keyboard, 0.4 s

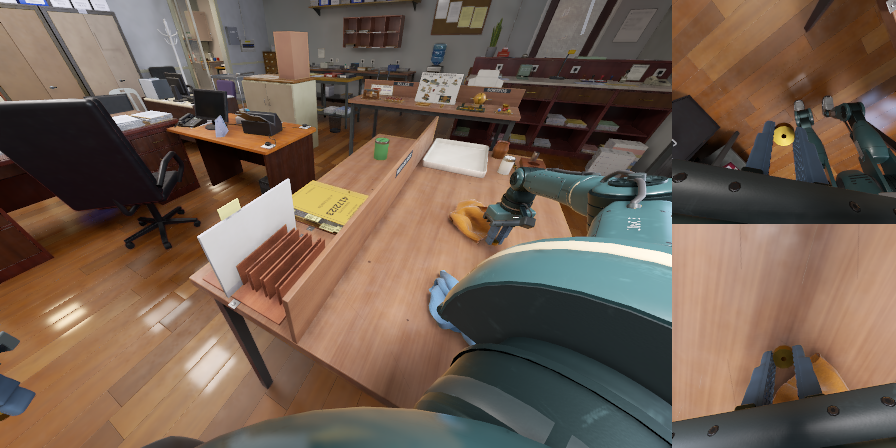R 496 484 535, 1 100 0, -100 1 -2, 21. L -368 309 75, -1 100 0, 97 1 22, 22. Base. Head -35 38. Camera 506, 0 62 79, 100 0 0

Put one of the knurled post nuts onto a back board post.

R> a60 r30 s12 k3 q11 j2 x21 L> x22
